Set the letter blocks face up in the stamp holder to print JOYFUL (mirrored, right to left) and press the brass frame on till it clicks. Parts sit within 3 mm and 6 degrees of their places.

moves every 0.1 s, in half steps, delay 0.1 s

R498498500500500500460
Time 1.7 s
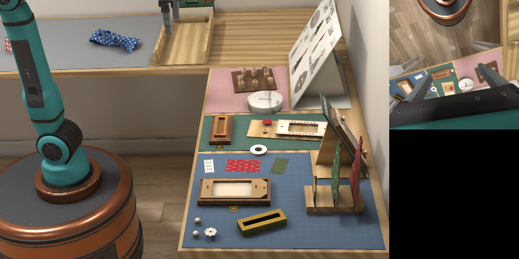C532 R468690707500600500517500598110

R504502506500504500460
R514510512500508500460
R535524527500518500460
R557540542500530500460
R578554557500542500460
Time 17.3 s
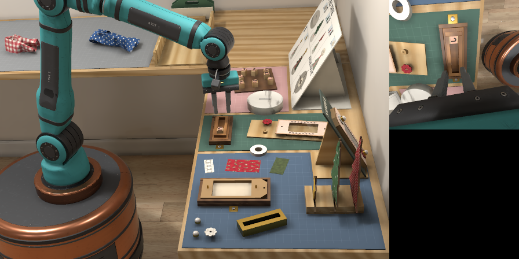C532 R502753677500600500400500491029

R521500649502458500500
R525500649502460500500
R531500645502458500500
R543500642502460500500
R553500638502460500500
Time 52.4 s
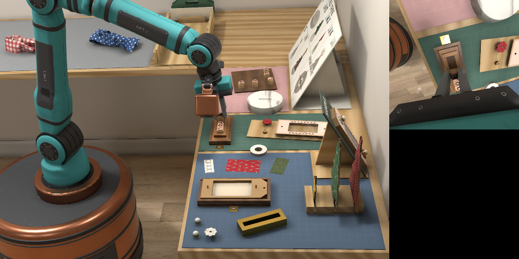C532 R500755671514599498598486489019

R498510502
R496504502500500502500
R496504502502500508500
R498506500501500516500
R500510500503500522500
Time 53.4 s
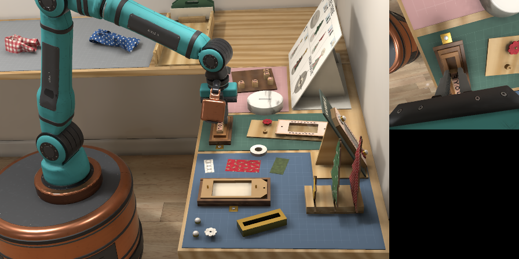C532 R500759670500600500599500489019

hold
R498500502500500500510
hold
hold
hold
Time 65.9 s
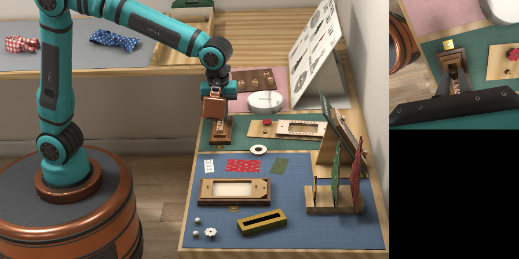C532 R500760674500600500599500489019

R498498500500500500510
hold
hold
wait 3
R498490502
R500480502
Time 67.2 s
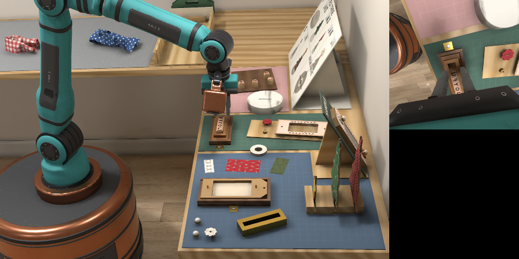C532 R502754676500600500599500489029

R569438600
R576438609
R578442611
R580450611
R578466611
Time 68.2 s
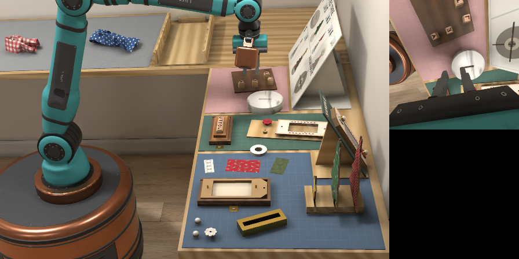C532 R530741714500600499599500489029

R576560607
R569556596
R555554580
R538542553
R521530533
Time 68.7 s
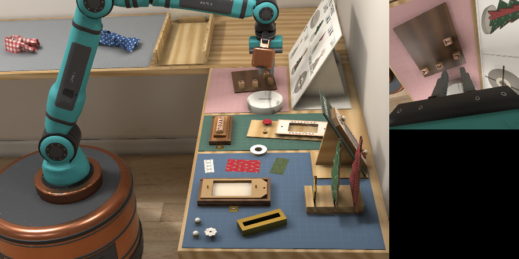C532 R544752734499600499599501488029

hold
R502506506
hold
hold
hold
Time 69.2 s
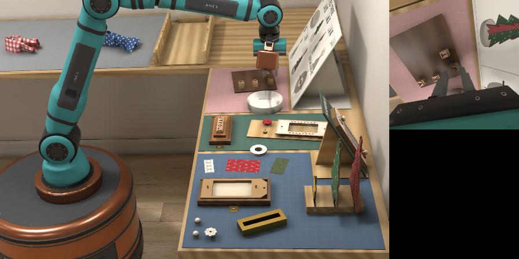C532 R547756738500600500599500488029

hold
hold
hold
hold
R498496498
R498496496
hold
hold
hold
R498498500
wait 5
R498502500
R498510500500502498500
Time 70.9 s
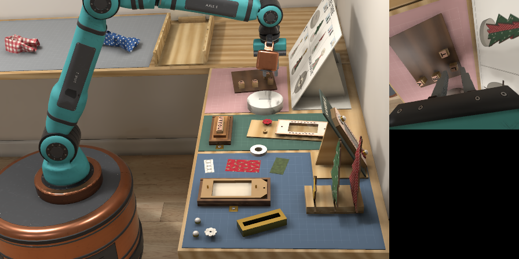C532 R547756738500600500599500488029

R498520500
R498528500
R498526500
R498522500
R498514500
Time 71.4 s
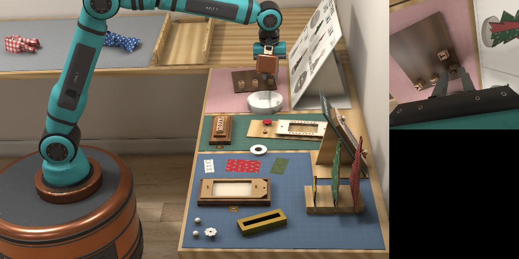C532 R547760738501600500599499487029

hold
hold
hold
R498496498500500500471
hold
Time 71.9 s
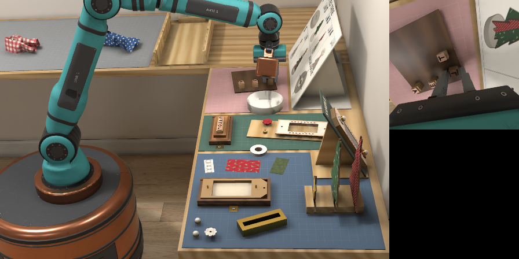C532 R547762738501600500599499487029

hold
R498498500
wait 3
R498488500
R496476498
R494456494
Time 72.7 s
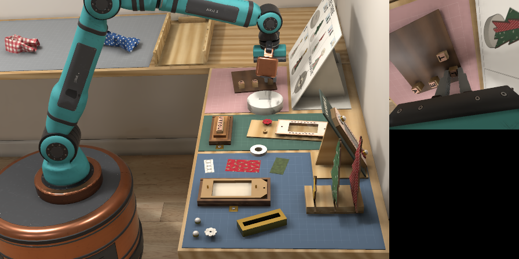C532 R547762738501600500599499487019

R488442486500496500500
R471444463500484500500
R450452438500474500500
R431468410500462500500
R416480389500454500500
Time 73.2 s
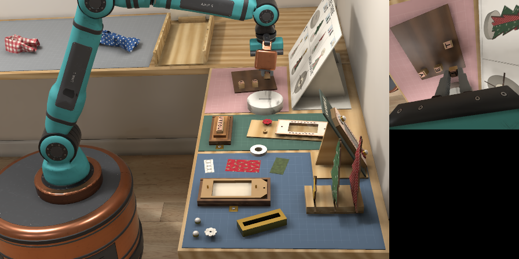C532 R542753732501600500600499496019

R406488379500448500500
R402492373500446500500
R400492371498446500500
R400492371498446500500
R400492373498446500500
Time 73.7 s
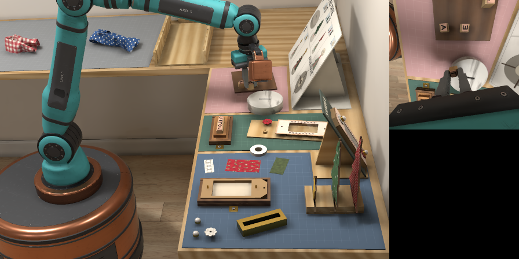C532 R525751709501600501596499529019

R402492373498446500500
R404492377498446500500
R410494383498446500500
R423494403498446500500
R442496426498442500500
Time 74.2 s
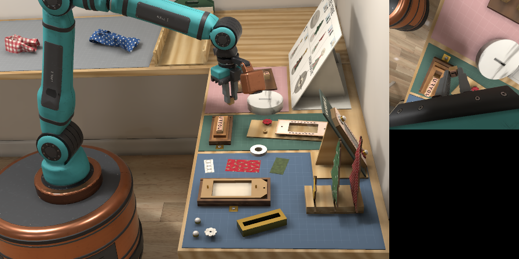C532 R508750685501600501579499561019

R463496457500422500500
R481496477500402500500
R492496492500384500500
R496498498500376500500
R498498502500372500500
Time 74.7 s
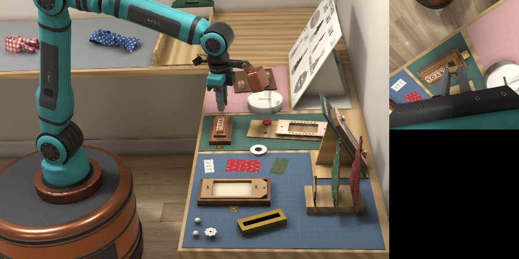C532 R502750678500600501533499594019

R498498502500372500500
R498498502500372500500
R498496502500370500500
R498496502500370500500
R498496502500370500500
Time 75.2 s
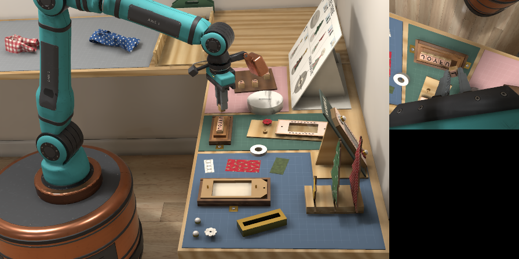C532 R502750678500600500451500587019

R500498500500370500500
R500498500502376502500
R498498500504398506500
R496498502504426512500
R494502502503456518500
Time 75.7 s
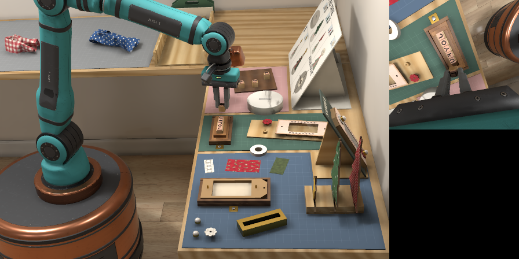C532 R502750678498600501403498526019

R492506502503476522500
R492512502503490520500
R494512500
R496508502502500508500
hold
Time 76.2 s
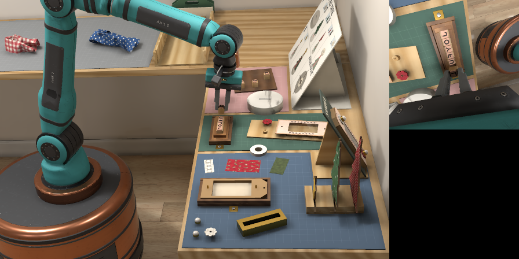C532 R501752678487599502402487511019

R498500502500500502500
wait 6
R500498502
hold
hold
R498506502500498500500
R498512502
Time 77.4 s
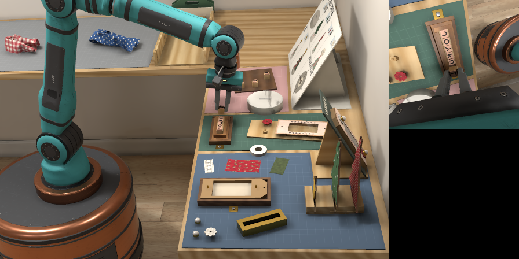C532 R501752678485599502402485511019

R498520502500498498500
R500520502
R498516498
R498510496
R498508496
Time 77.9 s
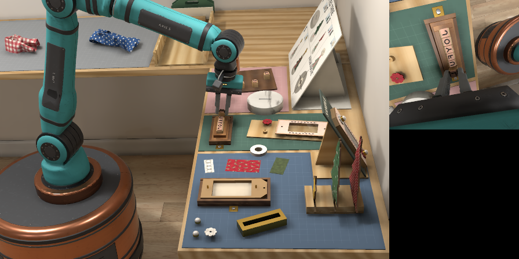C532 R501756678486599502401486510019

R498506498
R500506500
R502504500
R502504502498500492500
R500506502496500486500
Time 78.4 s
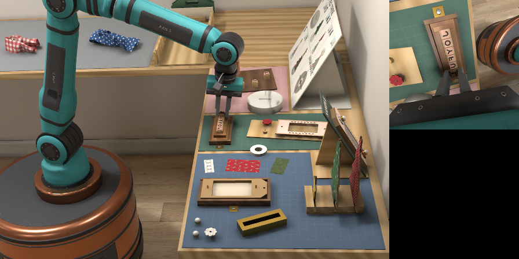C532 R501757678486599502401486510019

R496508502497500478500
R494508502497500476500
R496508502499500480500
R496506502498500488500
R498504502
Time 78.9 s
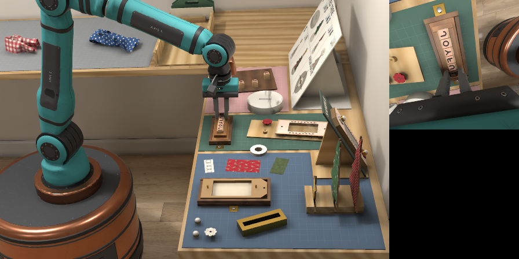C532 R501759678499600500401499510019

hold
hold
hold
R500500502500500500510
hold
hold
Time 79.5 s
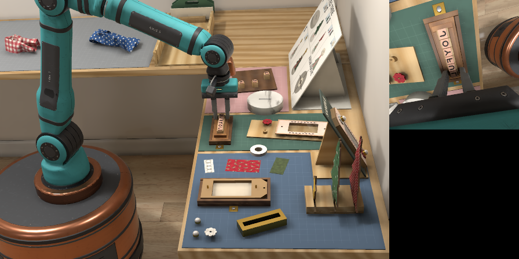C532 R501760678500600500401500510029

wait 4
R498488500
R498478500
R498464490500502500500
R503456476500506500529
R508460444502516500500
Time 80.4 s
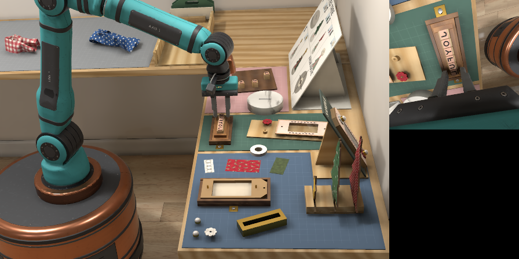C532 R501757677500600500401500511029

R513470412504524498500
R516482380504532498500
R519492363506536498500
R521496353504540498500
R521498349504540498500
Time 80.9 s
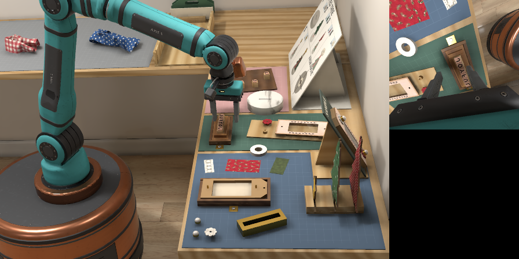C532 R504752659501600503404500528058

R521498349504542498500
R521498349504542498500
R523498349504542496500
R523498349504540496500
R523498349504540496500
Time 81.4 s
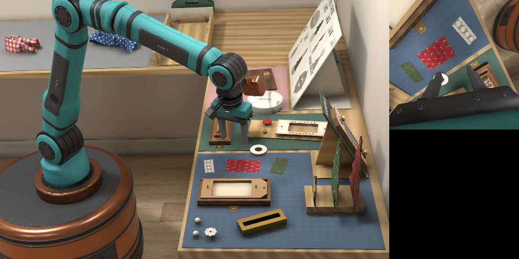C532 R509753630503600506415499553058

R523498347502540496500
R523498347502542496500
R523498349502542494500
R523498349502540494500
R523498347502540494500
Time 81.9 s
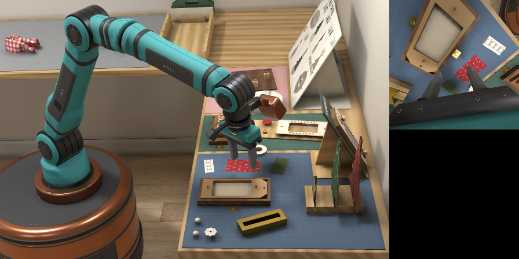C532 R514753601508599508433499574058

R523498347502540494500
R523498347502540494500
R523498349502540494500
R523500353500540494500
R520506369500536496500
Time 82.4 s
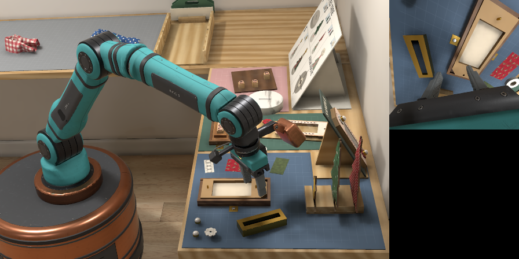C532 R519753571513599508454499589058

R516512392500530496500
R510514428
R505514460498510498500
hold
hold
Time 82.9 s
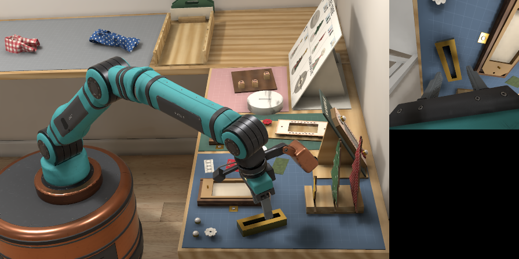C532 R522755554516599506469499595058

hold
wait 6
R498496504
hold
hold
hold
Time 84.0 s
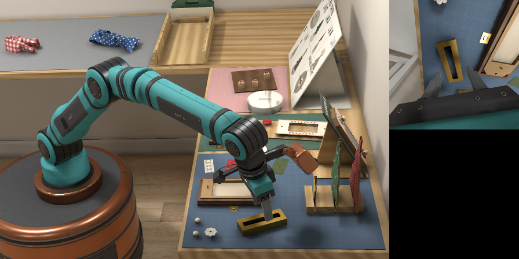C532 R522756554516599505469500595058

R500496502
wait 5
R494504500500502500500
R490514496500504498500
R488530494
R488542494
R490542498500502500500
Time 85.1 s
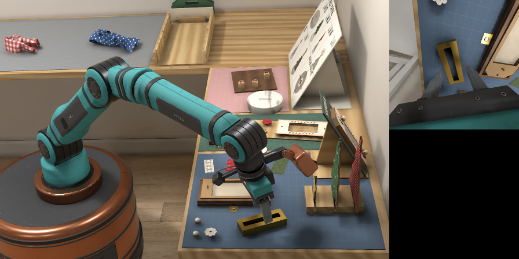C532 R521758553517598505470500596058

R494534500
R496520502
hold
hold
R498498502500500500460
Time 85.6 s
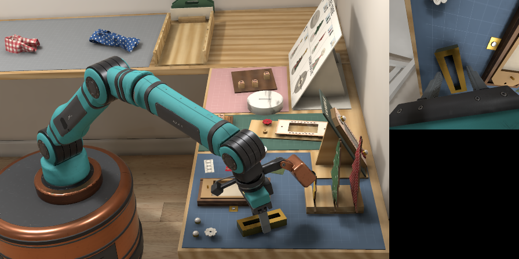C532 R520764552517598505471500596058

R498498502500500500460
R498496502500500500460
R498496502500500500490
R498496502500500500490
R498496502500500500490
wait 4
R500488502
R500474502
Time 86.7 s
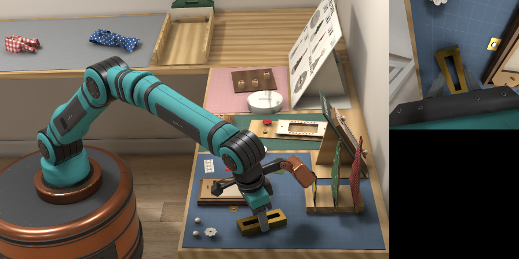C532 R520765552517598505471500596042

R500452504
R498432508
R495424524500494500500
R490430548502486500500
R485448582502476500500
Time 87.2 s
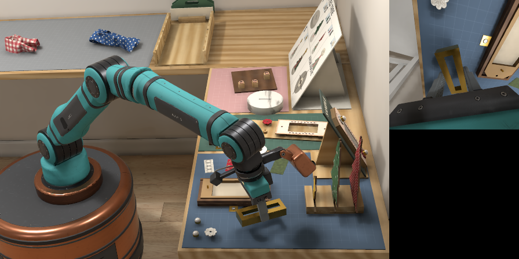C532 R520756554516598505470500595042

R480466613504468500500
R477482635504462500500
R475490647504458500500
R475494653504456500500
R473494653504456500500
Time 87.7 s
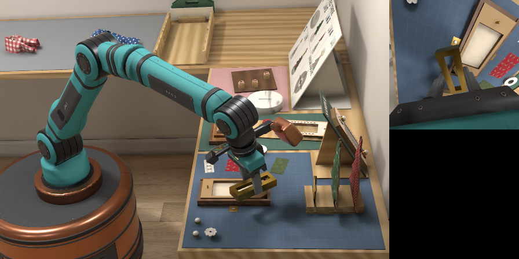C532 R517751575514598511450498586042

R473494655506456502500
R473494655506456502500
R473494655506456502500
R473494655506456502500
R473494655504456502500
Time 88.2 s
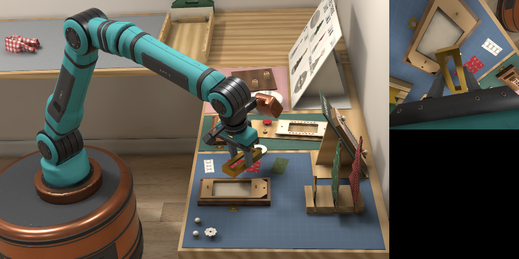C532 R512751604510598517427495568042

R473494653504456502500
R473494653504456502500
R473494653504456504500
R473496653504456504500
R473496653504456504500
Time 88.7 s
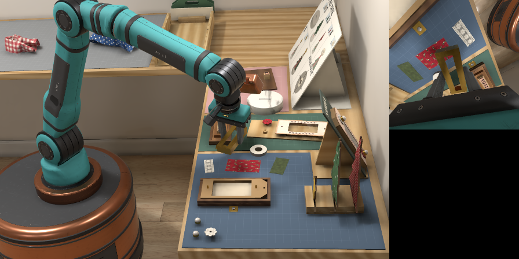C532 R506750633502598520411493544042

R473496651504456504500
R473496647504456504500
R476502629504462504500
R480508605504470502500
R486512570502480502500
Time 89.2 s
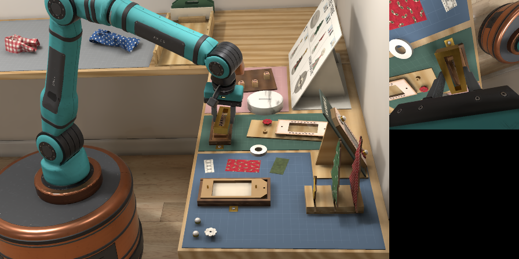C532 R501751660494597521402490518042

R493512540
hold
R498504508
hold
hold
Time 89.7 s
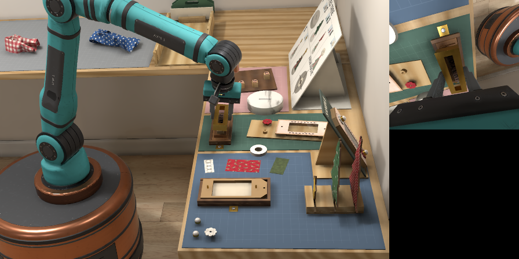C532 R500753667492597522401489511042

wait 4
R500504502
R502514504
R502520504
R500520502
R498516502
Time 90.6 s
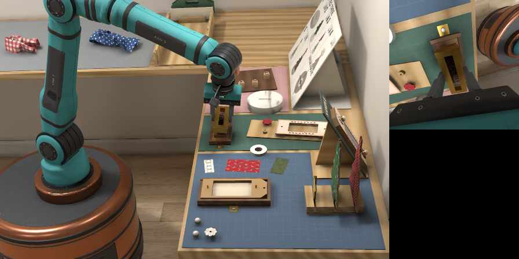C532 R501756667492597522401489511042

R498512502
R496506506
R494504508500500498500
R494500508498500494500
R494500506496500490500
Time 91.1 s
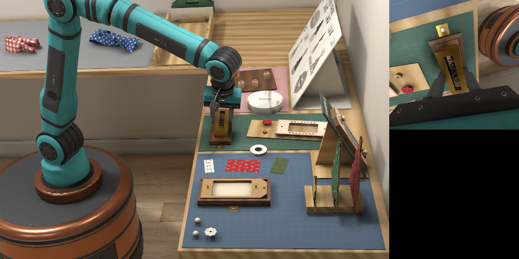C532 R500758667492597522401490511042

R496502504494500488500
R498502502494500486500
R498504502494500488500
R500504500496500490500
R500506500
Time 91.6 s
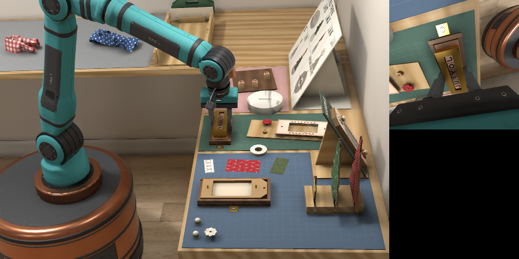C532 R500759668500598518401498511042

R500506500498500496500
hold
hold
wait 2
R498506502
R498512502
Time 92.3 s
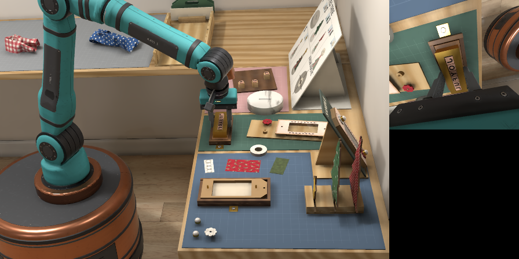C532 R500760667502598517401500511042

R498516502
R500520502
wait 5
R500510502
R498502502
R498496502
R498490502
hold
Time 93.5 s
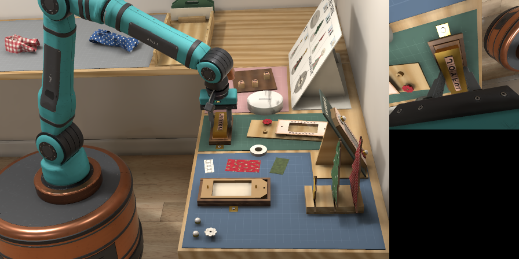C532 R500761667502598518401500511042

hold
hold
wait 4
R500498502
R500502502
hold
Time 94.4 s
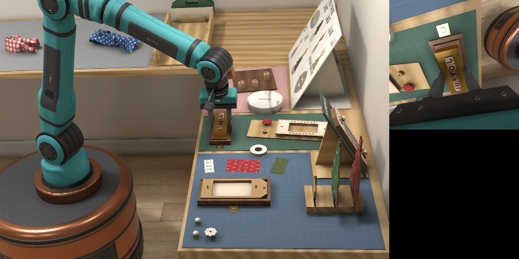C532 R500760667502598518401500511042

R498502502500500500513
hold
hold
hold
hold
R500488502
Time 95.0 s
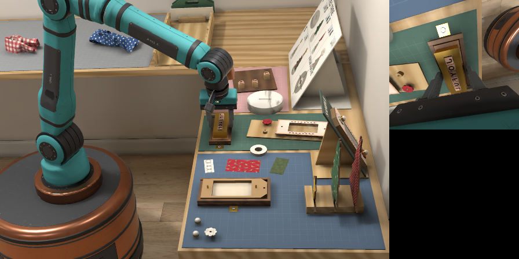C532 R500761668502598518401500511055

R500474502
R500450502
R498428502
R498412502
R498406502
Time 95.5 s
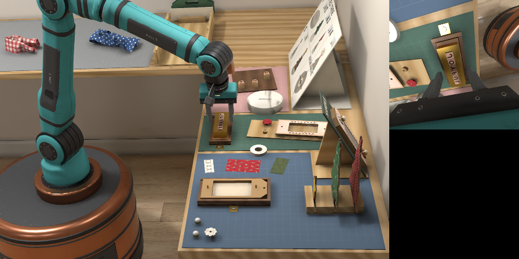C532 R500754668502598518401500511055

R498420502
R498438502
R498462502
hold
hold
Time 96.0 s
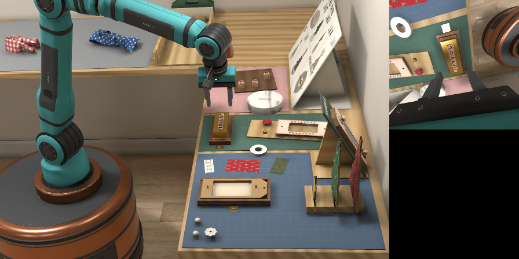C532 R500741668502598518401500511055

hold
hold
hold
hold
hold
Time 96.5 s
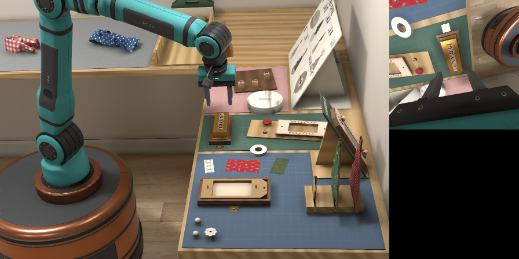C532 R500741668502598518401500511055

hold
hold
hold
hold
hold
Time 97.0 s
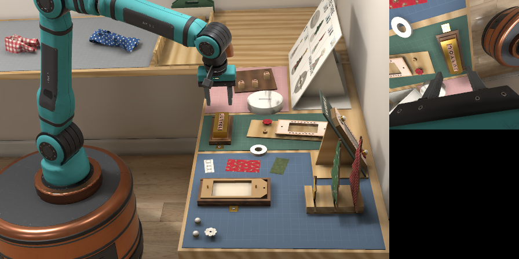C532 R500741668502598518401500511055

done
